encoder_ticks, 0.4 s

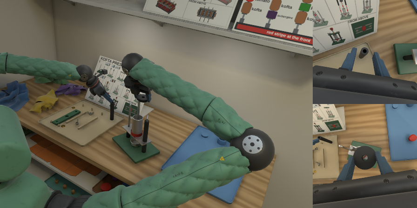R joints -21 121 57 124 103 -89 -107, 590 -316 319, 48 -15 -86, -28 -96 0, 51. L joints 121 26 -112 98 -69 40 9, 835 -93 147, 34 -54 -77, -85 -53 0, 41. Torso joints 385. Base. Camera -399 -463 843, 87 7 -48, 14 -98 11
1813,3429,2702,3463,3224,1039,833,51,3427,2347,773,3161,1258,2504,2153,41,385,0,0,2048

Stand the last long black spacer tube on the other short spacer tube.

1811,3468,2720,3460,3254,1054,857,47,3427,2346,773,3160,1258,2505,2153,41,384,0,0,2048
